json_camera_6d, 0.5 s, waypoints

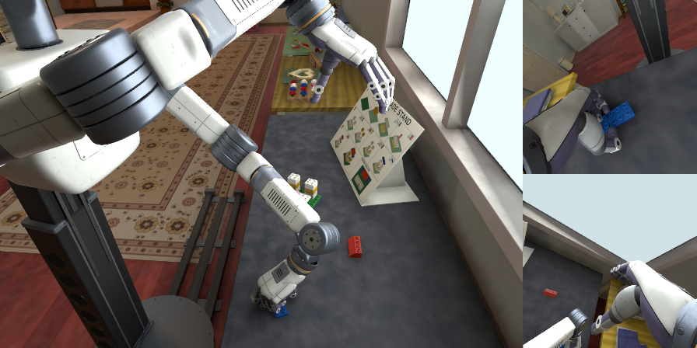R 152 -131 605, 6 82 57, 95 13 -28, 96, tips 15 -12 123, 21 106 124, 4 106 125, -13 107 122, -28 104 102. L 33 315 842, 5 82 57, 95 -22 23, 17, tips 17 -23 107, 18 -65 108, 6 -43 67, -10 -40 59, -21 -40 54. Base. Camera 734, -6 -82 -57
{"right": {"position": [0.152, -0.131, 0.605], "rotation": [0.305, -0.555, 0.774, 0.951, 0.130, -0.282], "gripper": 0.096, "thumb": [0.015, -0.012, 0.123], "index": [0.021, 0.106, 0.124], "middle": [0.004, 0.106, 0.125], "ring": [-0.013, 0.107, 0.122], "little": [-0.028, 0.104, 0.102]}, "left": {"position": [0.033, 0.315, 0.842], "rotation": [-0.320, -0.523, 0.790, 0.946, -0.224, 0.235], "gripper": 0.017, "thumb": [0.017, -0.023, 0.107], "index": [0.018, -0.065, 0.108], "middle": [0.006, -0.043, 0.067], "ring": [-0.010, -0.040, 0.059], "little": [-0.021, -0.040, 0.054]}, "base": [0.000, 0.000, 0.000]}

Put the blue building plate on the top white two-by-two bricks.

{"right": {"position": [0.153, -0.131, 0.605], "rotation": [0.305, -0.555, 0.774, 0.951, 0.130, -0.282], "gripper": 0.096, "thumb": [0.015, -0.012, 0.123], "index": [0.021, 0.106, 0.124], "middle": [0.004, 0.106, 0.125], "ring": [-0.013, 0.107, 0.122], "little": [-0.028, 0.104, 0.102]}, "left": {"position": [0.043, 0.271, 0.865], "rotation": [-0.365, -0.516, 0.775, 0.929, -0.255, 0.268], "gripper": 0.002, "thumb": [0.017, -0.025, 0.105], "index": [0.019, -0.059, 0.106], "middle": [0.006, -0.044, 0.063], "ring": [-0.011, -0.042, 0.057], "little": [-0.021, -0.041, 0.051]}, "base": [0.000, 0.000, 0.000]}
